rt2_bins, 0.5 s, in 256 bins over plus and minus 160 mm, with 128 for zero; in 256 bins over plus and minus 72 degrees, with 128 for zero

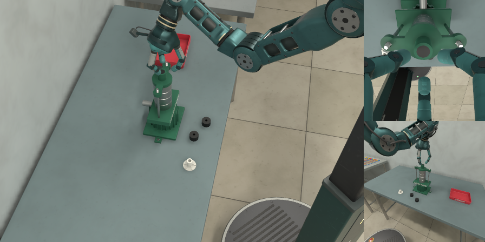R 519 212 291, 0 -1 -100, 18 -98 0, 41, tips 0 -29 153, 25 14 153, -25 14 152. Base. Camera -356 781 1363, 49 -36 -79, -59 -81 0

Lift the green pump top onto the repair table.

0 132 133 128 128 128 130 184 128 128 128 128 128 128 128 128 128 128 128 128
